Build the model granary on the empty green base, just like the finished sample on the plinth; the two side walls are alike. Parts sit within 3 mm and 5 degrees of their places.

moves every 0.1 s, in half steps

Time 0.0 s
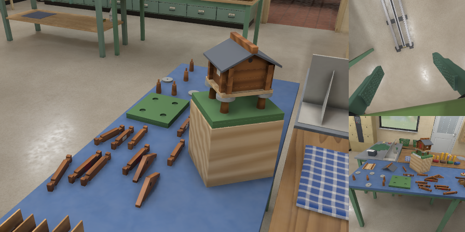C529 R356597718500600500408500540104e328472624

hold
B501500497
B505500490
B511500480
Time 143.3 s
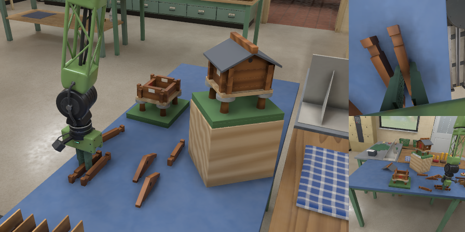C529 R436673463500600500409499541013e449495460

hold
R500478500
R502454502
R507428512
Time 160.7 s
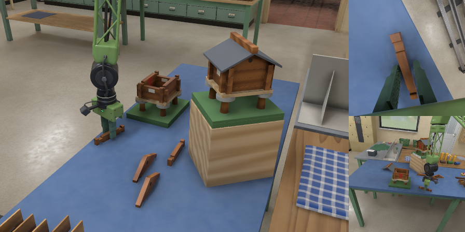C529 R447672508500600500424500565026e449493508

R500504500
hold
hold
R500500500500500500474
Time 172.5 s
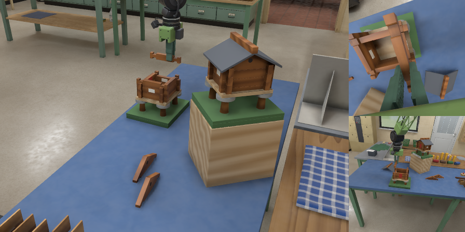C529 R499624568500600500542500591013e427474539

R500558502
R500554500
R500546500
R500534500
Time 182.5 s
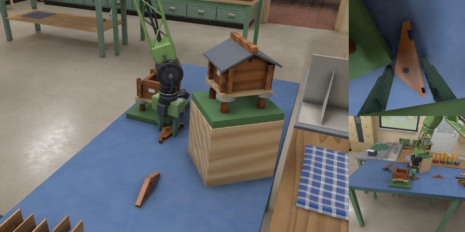C529 R498672517500600500582500443055e454503511

hold
R500500500500500500483
hold
hold
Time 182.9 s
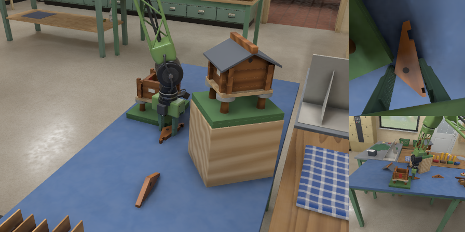C529 R498672517500600500582500443046e454502511

hold
hold
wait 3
R500476500
R496448496
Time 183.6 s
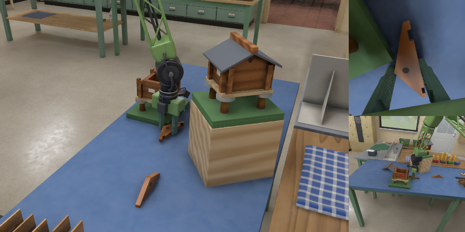C529 R498669517500600500582500443046e453501511

R483420485
R470412474500504500500
R453414459500506500500
R440422448498508502500
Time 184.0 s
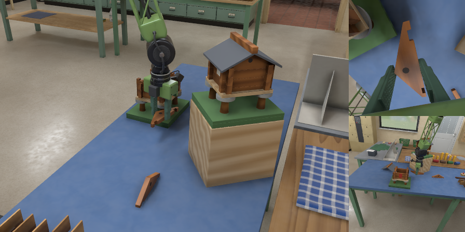C529 R490651510501600500580500440046e444484506

R434434440498508502500
R434442440500508502500
R444454450500508502500
R459466463
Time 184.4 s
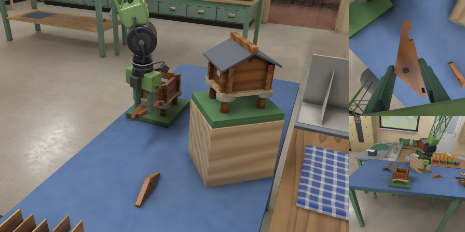C529 R477639499500600500577500436046e434470497

R479482481
R492494495500502500500
R500502500
hold
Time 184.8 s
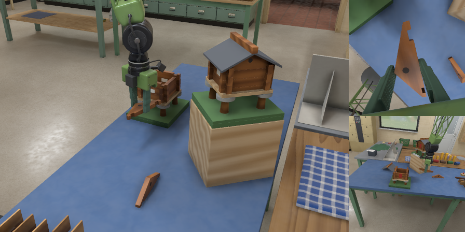C529 R475638497500600500576500435046e432467495

hold
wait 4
B499497504
B495489516
B489477532
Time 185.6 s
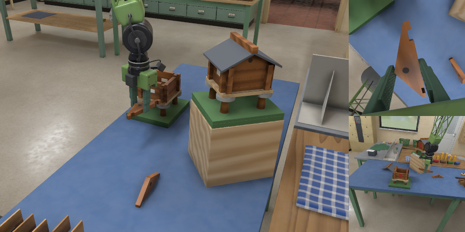C529 R475638499500600500577500437046e431467496

B483466548
R500500498 B477459559
B473455566
B470455568
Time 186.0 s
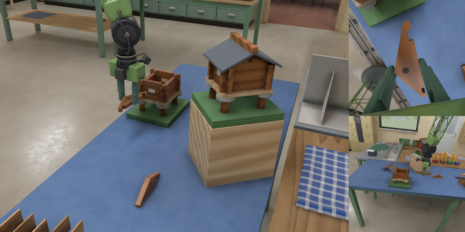C529 R462638513500600500587500450046e420468502

B469459564
B472466556
B477474545
B484484530
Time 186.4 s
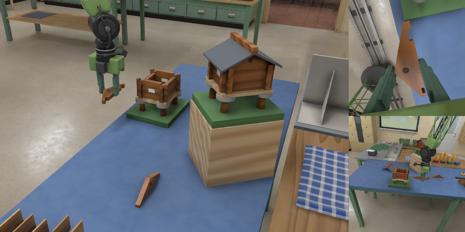C529 R444638525500600500594500466046e404468508

B492494514
hold
hold
hold
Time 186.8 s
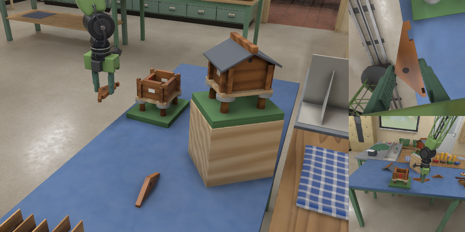C529 R441638528500600500595500468046e402468509

hold
hold
R501512482
R499526460500502500500
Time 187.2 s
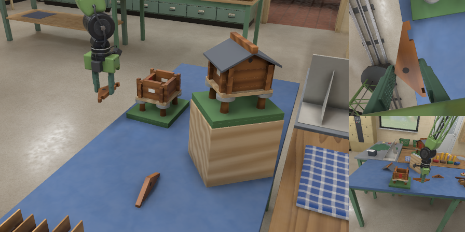C529 R441639526500600500595500469046e403468509

R500544436500504500500
R498554420500506500500
R500558414500506500500
R500558414500506500500
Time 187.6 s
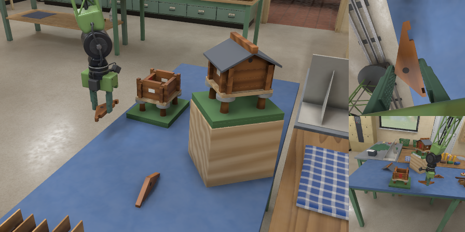C529 R441650510500600500594500465046e412475500

R498560416500506500500
R499564422498506500500
R500558444
R498548470500502500500
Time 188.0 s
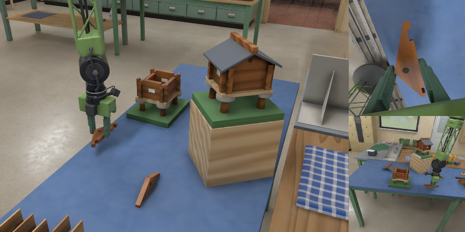C529 R442663494500600500592500461046e423486490

R499526486
R500508496
hold
hold
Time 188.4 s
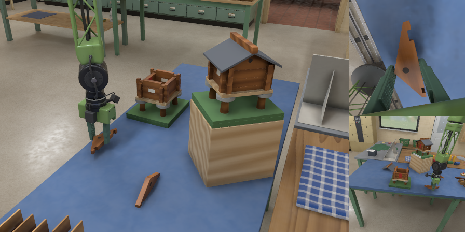C529 R441666493500600500592500461046e425489489

R479500510
R455500519
R452500523
R459504519
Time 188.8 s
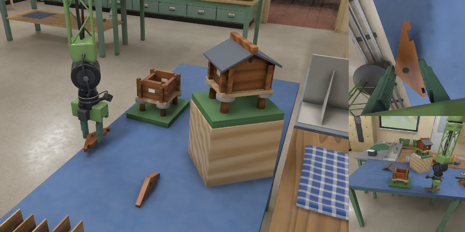C529 R434666496500600500592500461046e424488493

R467506514
R481516509
R494522500
R500524498
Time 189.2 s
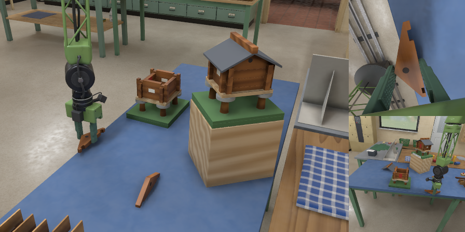C529 R430670498500600500592500461046e425491496

R500518500
R500512502
R500506500
hold
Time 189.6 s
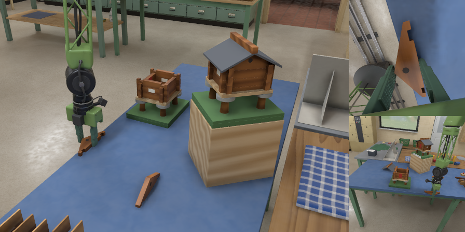C529 R429672498500600500592500461046e426494497

R500502500
hold
hold
R500502500500500500513
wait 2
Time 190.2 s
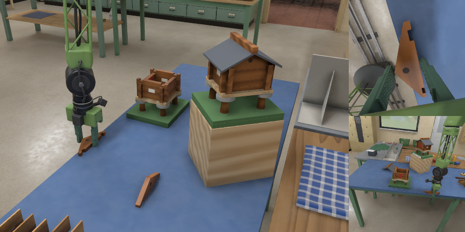C529 R429672498500600500592500461057e426494497

hold
R500498498
R500478498
R498458502502504498500
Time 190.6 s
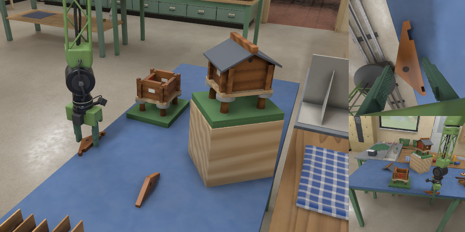C529 R430671498500600500592500461059e425492496

R494454506503512488500
R495466508502518476497
R496478506500522468500
R494484504497524462492
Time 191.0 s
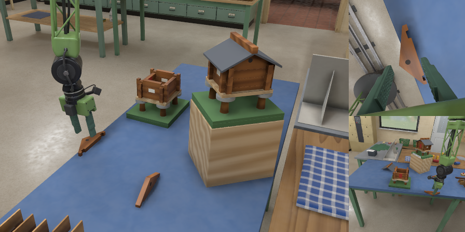C529 R428663499516599501585487450056e420485499

R496490504491522459500
R496494502487518459495
R494496500483514459500
R494494498479510459495
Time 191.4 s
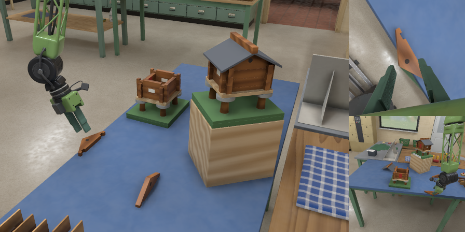C529 R428661499544589490569459441046e418490514

R494494500473506460500
R496496500471504460496
R494496500471502460500
R494496500469498462495
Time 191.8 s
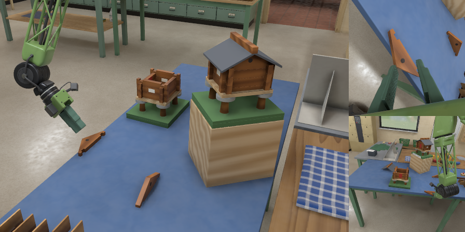C529 R426659499567569473551431449037e416506536

R494496502467496462500
R492498503467496462500
R492502505467496464500
R492504505467494464500
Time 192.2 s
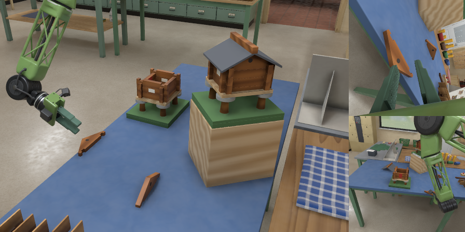C529 R425658499583541462531410469032e413529555

R492506505465494464500
R490512507465494464500
R490524507468494466500
R490536505474496472500
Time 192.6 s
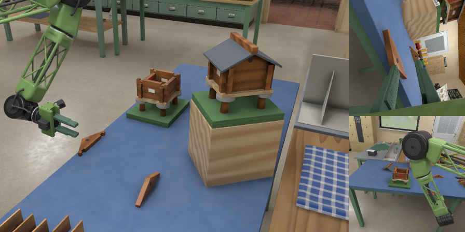C529 R423661500591509460507400493032e412557566

R492546505485498483500
R496544502
R498526500
R500508500
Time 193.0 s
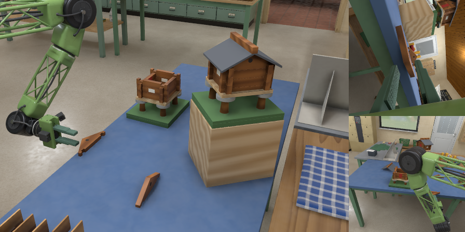C529 R422669501592500461500400500032e411573569

hold
hold
R521502490
R543502481
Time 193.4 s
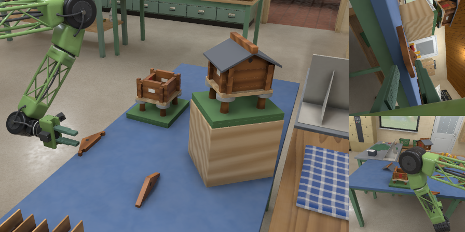C529 R423669501592500461500400500032e413572567

R546500477
R535498484
R523500490
R514502495
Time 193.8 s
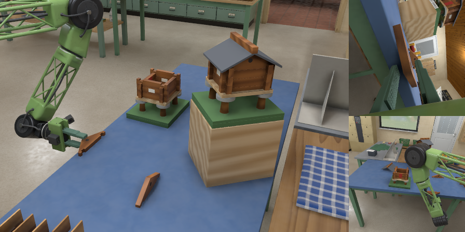C529 R432669497592500460500400500032e421570557

hold
hold
R502498500500500500469
hold
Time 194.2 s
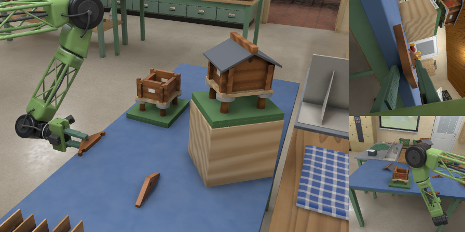C529 R432669497592500461500400500032e421570557

hold
hold
hold
hold
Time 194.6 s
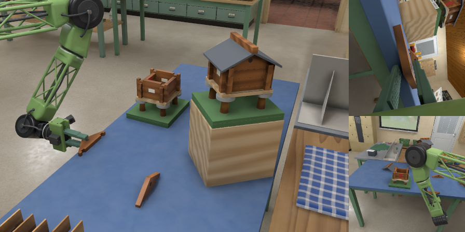C529 R432669497592500461500400500020e421569557

R500500500
hold
hold
hold
R500478500
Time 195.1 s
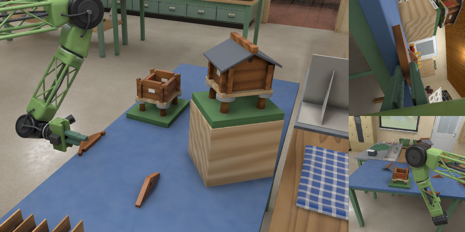C529 R432669497592500461500400500013e421569557

R500452500500500502500
R504430498497500508500
R508428495491500517500
R508446495486500529500
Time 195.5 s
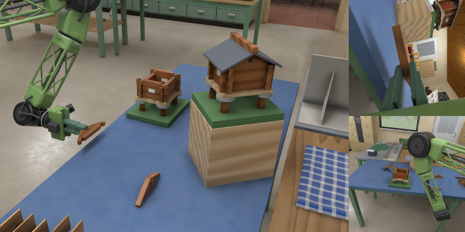C529 R433656496592505461506400503013e420552554

R508470497481498539500
R508486497479494546500
R508492495479492546500
R506494498479490544500
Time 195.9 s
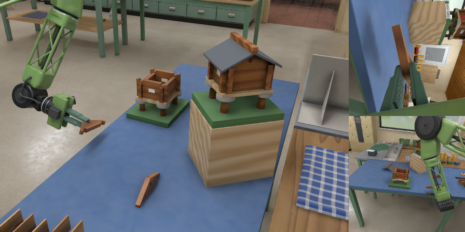C529 R435651495588526461536409520013e419530547

R506498500479486544500
R504500498481482543500
R504500498481480543500
R506502500481478541500
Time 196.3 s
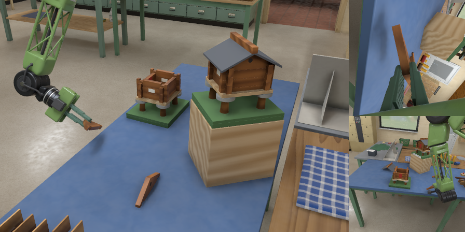C529 R436651495581548466558429539013e418512537

R504502500481474539500
R504504500483472537500
R504502500485470537500
R504504500484468535500
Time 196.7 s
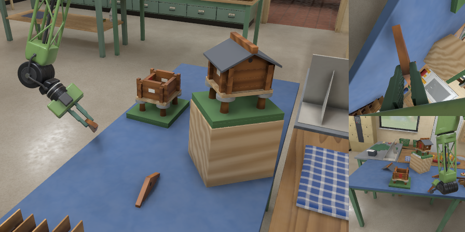C529 R437652495572565473564454561013e417499526

R504504500484466533500
R504504500484464531500
R502504500484462531500
R504504500486462529500
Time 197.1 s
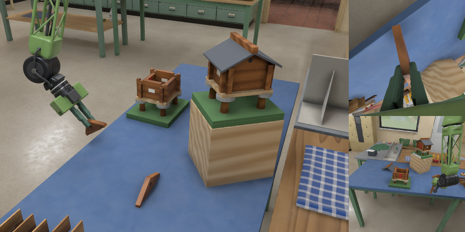C529 R437653495561577482553478582013e417490515

R502504502488462527500
R502504500488460525500
R502504500488458525500
R502504500488458525500
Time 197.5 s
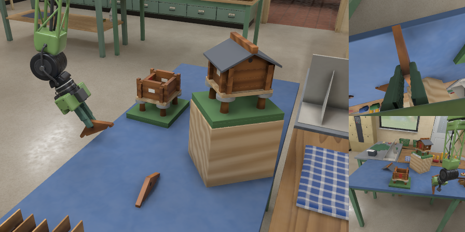C529 R438654495549587490528495596013e417484505

R502502500490456523500
R504502500489456521500
R502504498489456521500
R502504500491454519500
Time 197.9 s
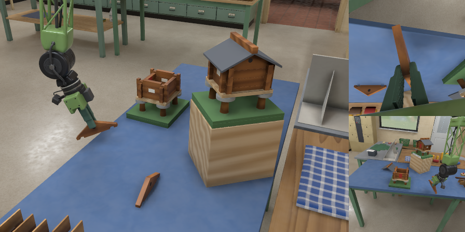C529 R438655495537593496495506600013e417480498

R502504500491454519500
R502504500491454519500
R502502500493454517500
R500502496493454517500
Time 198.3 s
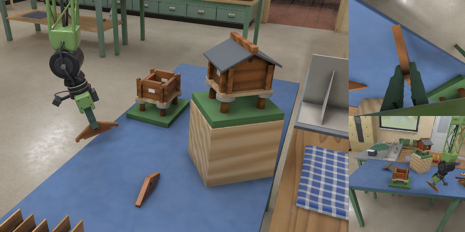C529 R439655495525597501460509591013e417479493

R502504498493454515500
R502504500493454515500
R502504498493454515500
R500504496495454514500
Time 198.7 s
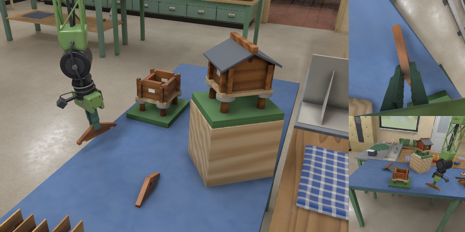C529 R439656495513599502430508571013e418479490

R502506496495458514500
R502506496495462512500
R502508498495466510500
R502512498497474508500
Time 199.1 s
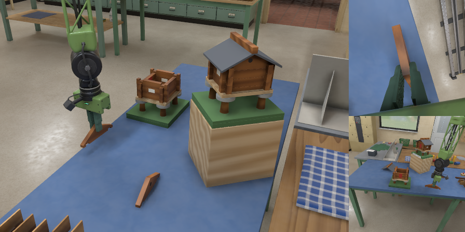C529 R439658494503600501412503547013e419480489

R504516498498482506500
R502512498
R500504498500498502500
hold
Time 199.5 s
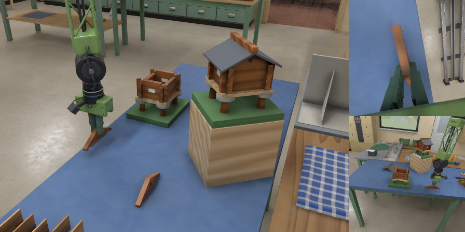C529 R440660493500600500408500539013e421483489

R500500500
R500504502
R500518502
R500532500
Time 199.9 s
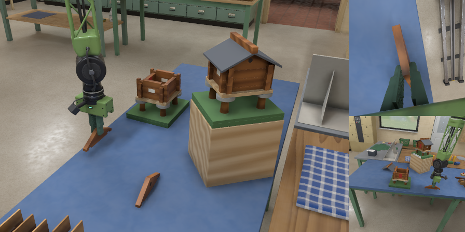C529 R440662493500600500408500539013e422484489

R500534500
R500526500
R500518500
R500512500
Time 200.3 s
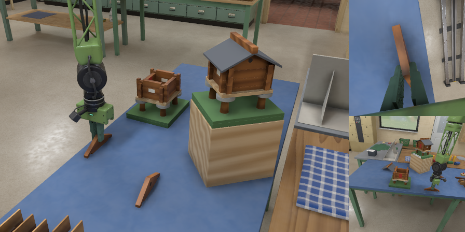C529 R440668493500600500408500539013e425490490

hold
hold
R500506500500500500510
hold
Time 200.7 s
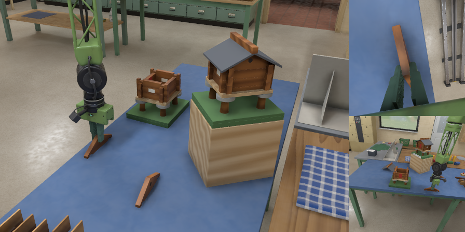C529 R440668493500600500408500540014e426490490

hold
hold
R500490500
R500474500
